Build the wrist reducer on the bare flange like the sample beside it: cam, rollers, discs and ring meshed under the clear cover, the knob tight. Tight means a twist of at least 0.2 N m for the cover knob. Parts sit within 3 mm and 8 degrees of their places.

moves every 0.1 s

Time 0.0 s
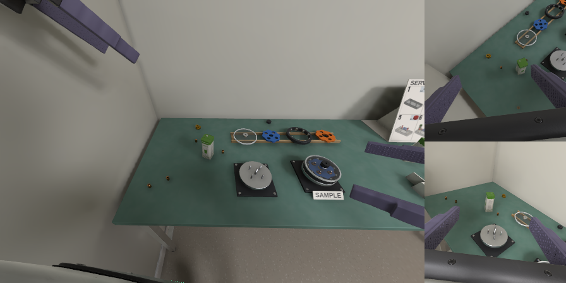C545 R570554290434534567571498570128e613589197 L446520345540576552579500439128e465464251

hold
L504495503
L510487507
L516480510
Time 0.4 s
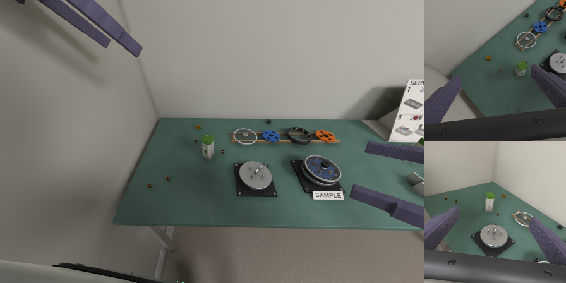C545 R570554290434534567571498570128e613589197 L449516347540576552579500439128e466465251

L520475513e502501502
L522472514e498500502
L522470515e499501505
L523470515e500502509
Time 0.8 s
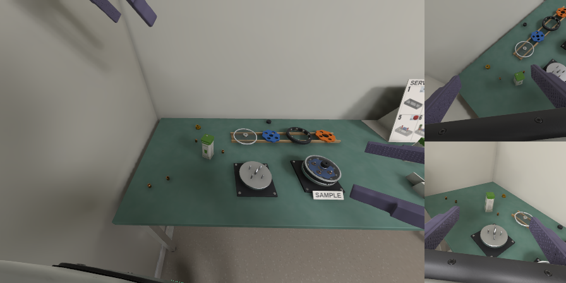C544 R570554290434534567571498570128e613589197 L459504354539576551579500439128e467466253

L523470515e502504512
L522471515
L522471516
L522470516e500508521
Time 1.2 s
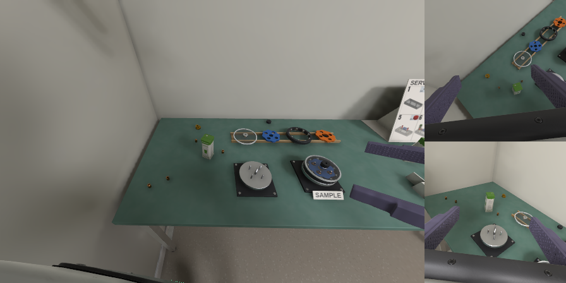C545 R570554290434534567571498570128e613589197 L468491360539576551579500439128e467467259

L522471515e498509523
L521475513e495509522
L516479511e492507520
L510486507
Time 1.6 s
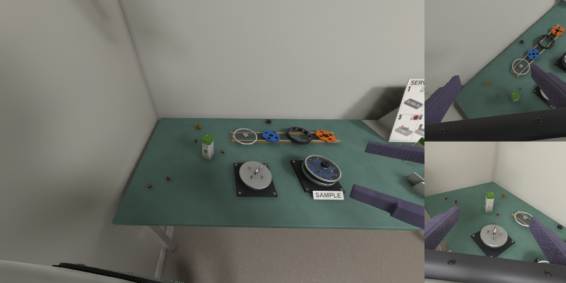C545 R570554290434534567571498570128e613589197 L476481366539576551580500439128e464471270

L504494503
hold
hold
B502500501
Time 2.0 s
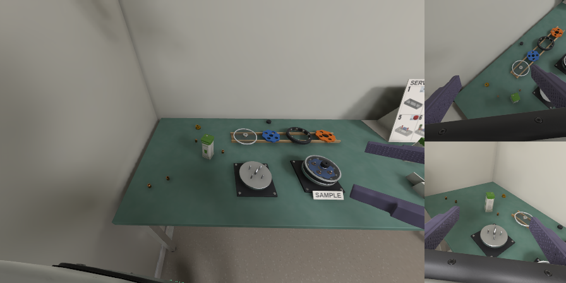C544 R570554290434534567571498570128e613589197 L477480366540576552579500439128e464472271

B511500509
B526501523
L499502504 B540501535
B546501539
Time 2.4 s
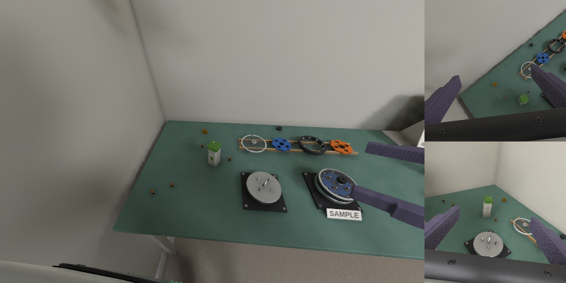C544 R570554290434534567571498570128e613589193 L477480366540576552580500439128e464471268

B542501536
B531501527
B514501513
hold
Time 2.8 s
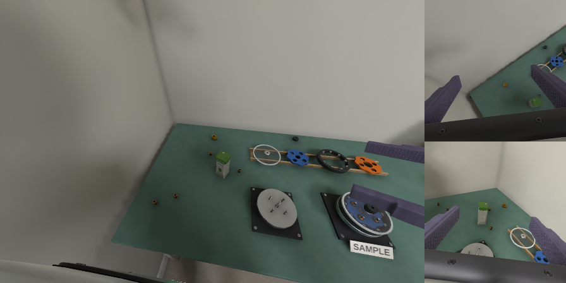C545 R570554290434534567571499571128e614589196 L477481366540576551579500439128e464471270

L501498496
hold
hold
hold
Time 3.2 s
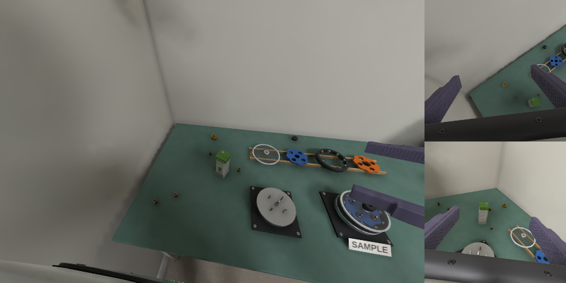C545 R570554290434534567571498570128e613589197 L477480366540576552579500439128e464471270

hold
L500499499
hold
hold
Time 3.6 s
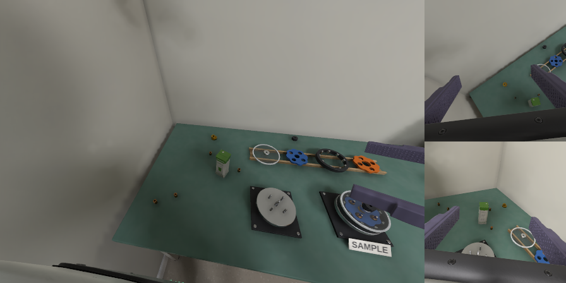C545 R570554290434534567571498570128e613589197 L477480366540576552579500439128e464472271

R493501510500500500460
R485503522500500500460
R478508533499500499460
R474513539498501498460
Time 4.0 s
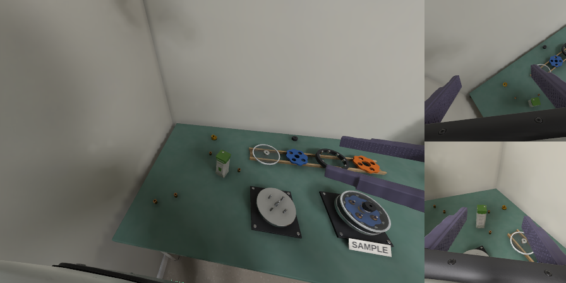C545 R563556301434535567571499571090e618585201 L477480366540576552579500439128e464472271

R472517542497501497460
R472520542497502497460e519477537
R473522541497502497475e508489545
R473522541497502497500e497501550
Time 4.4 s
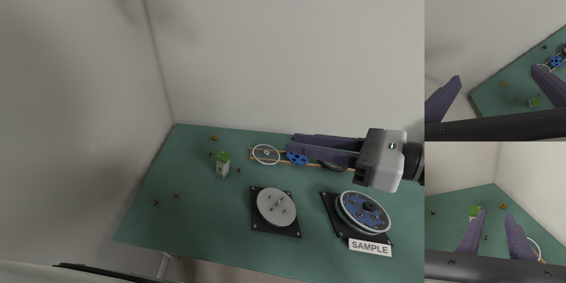C545 R551565319437542566572499570036e626576217 L477480366539576552580500439128e464472271

R474523541496502497500e487511553
R473523541496501497500
R472524541496501496500
R472524540497502496500
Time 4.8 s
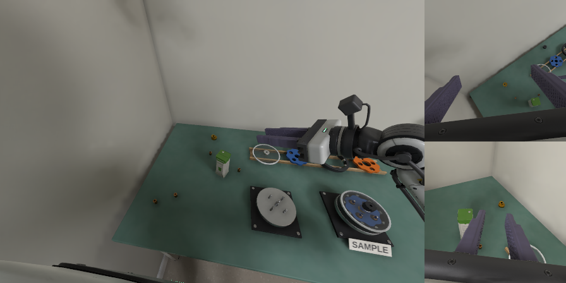C545 R539575337440549564573499569036e618581240 L477480366539576552580500439128e463472271

R473524540497502497500
R473525540496501497500
R473525541496501497500
R473525541497502496500
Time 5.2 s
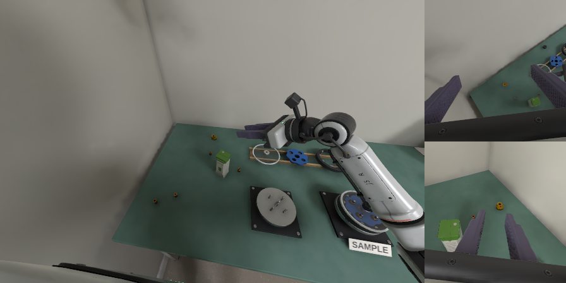C545 R527586354444555561574500568036e605584257 L477480366539576552580500439128e463472271

R473525540497502496500
R473525540496501497500
R473525540496501497500
R473525540497502497500
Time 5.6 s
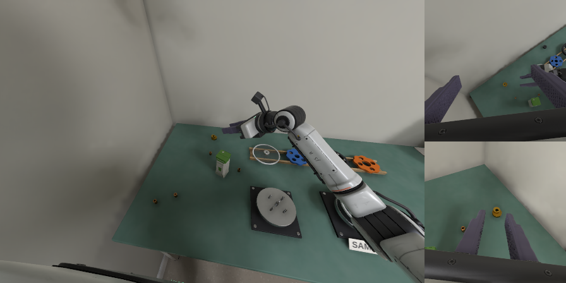C545 R515597371447561559574500567036e590582270 L477480366539576552580500439128e463472271

R472524541498502497500
R473524539498501498500
R479529531
R486535521500501499500
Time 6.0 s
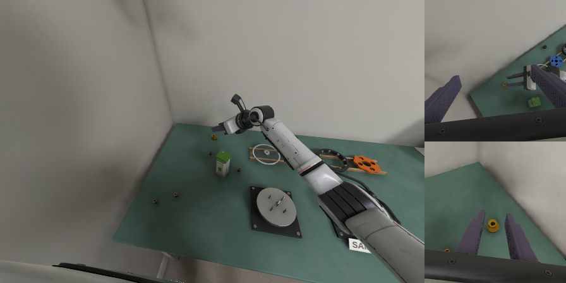C545 R505609386449564557575501566036e573577280 L477480366540576552580500439128e464472271

R493534511
R498528504
R500517500
R500506500
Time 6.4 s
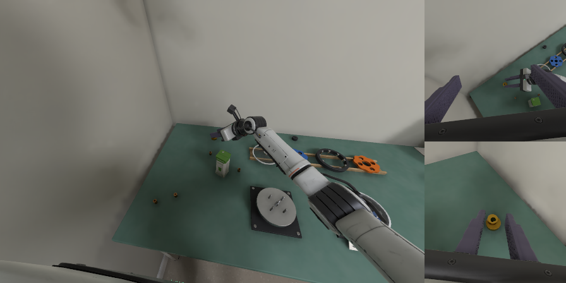C545 R504619388450564558575500566036e568578280 L477480366540576552579500439128e463472271

hold
hold
hold
R499500500e503496502
Re509490504
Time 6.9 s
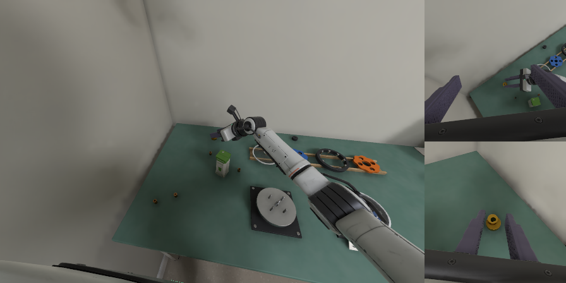C545 R503619388450564558575500566036e569578281 L477480366540576552579500439128e463472271

Re512486506
R501500500e512486506
Re511485506
Re510484506
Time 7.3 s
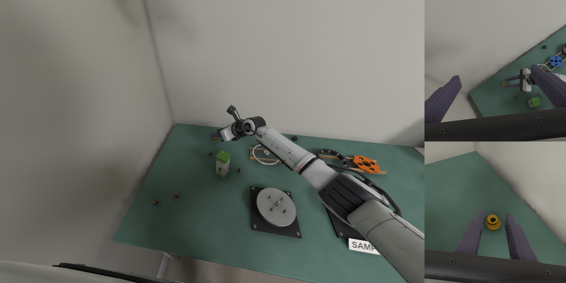C545 R503619388450564558576500565036e573572283 L477480366540576552579500439128e464472271

Re508484506
Re507484506
Re505487505
hold
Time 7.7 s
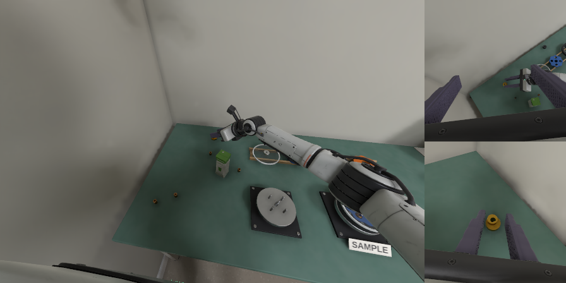C545 R503619388450564558576500565036e576565286 L477480366540576552579500439128e463472271

hold
hold
R495503504500504500500
R491506507500508500500
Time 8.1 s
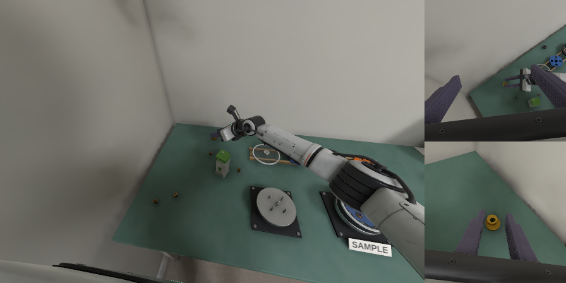C545 R503620389451564559577500564036e575565286 L477480366540576552579500439128e463472271

R491509505500506500500
R497512502500503500500
R500509500
R501503500500501500500
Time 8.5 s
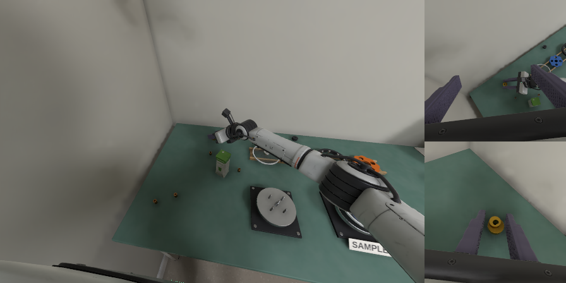C545 R501624390455564562581500559036e571566286 L477480366540576552579500439128e463472271

R500500500
R499500500500500500475
hold
hold
